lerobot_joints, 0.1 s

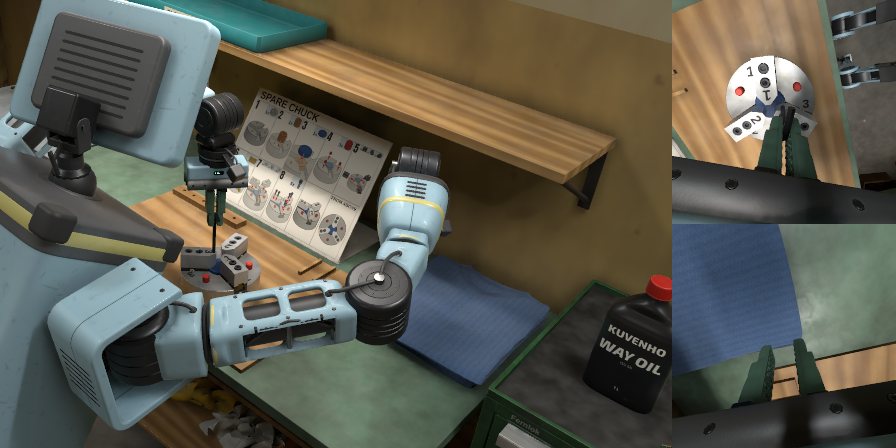R joints 131 42 -83 73 -87 106 -58, 601 -321 163, 0 -1 -100, -100 0 0, 22. L joints 152 13 -95 99 122 -86 -35, 410 -14 198, -2 -3 -100, -87 50 0, 6. Torso joints 355. Base. Camera -377 -901 893, 69 52 -50, 65 -75 11
{"right_j1.pos": 130.9, "right_j2.pos": 42.1, "right_j3.pos": -82.9, "right_j4.pos": 73.5, "right_j5.pos": -86.8, "right_j6.pos": 105.7, "right_j7.pos": -58.0, "right_grip.pos": 20, "left_j1.pos": 151.8, "left_j2.pos": 12.5, "left_j3.pos": -95.2, "left_j4.pos": 99.2, "left_j5.pos": 121.5, "left_j6.pos": -85.8, "left_j7.pos": -35.4, "left_grip.pos": 5, "t1.pos": 355.3, "forward.pos": 0.0, "left.pos": 0.0, "turn_left.pos": 0.0}

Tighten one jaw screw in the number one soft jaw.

{"right_j1.pos": 130.9, "right_j2.pos": 42.1, "right_j3.pos": -82.9, "right_j4.pos": 73.5, "right_j5.pos": -86.8, "right_j6.pos": 105.8, "right_j7.pos": -58.0, "right_grip.pos": 20, "left_j1.pos": 155.8, "left_j2.pos": 10.2, "left_j3.pos": -99.9, "left_j4.pos": 97.1, "left_j5.pos": 124.5, "left_j6.pos": -81.7, "left_j7.pos": -8.9, "left_grip.pos": 0, "t1.pos": 354.8, "forward.pos": -0.1, "left.pos": 0.2, "turn_left.pos": 0.0}
